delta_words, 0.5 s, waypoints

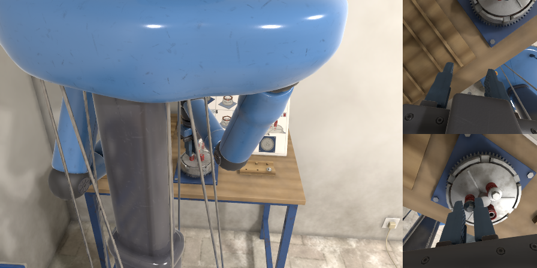R -30 815 1101, 1 100 0, 81 0 59, 17. L -158 776 1029, 14 94 31, 61 17 -77, 50. Base. Camera 920, 1 56 83, 100 -1 0

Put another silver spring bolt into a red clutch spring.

R right 12 up 21 away 1 tipaway 3 ccw 6 tipleft 1 open 1 L right 0 B500500500
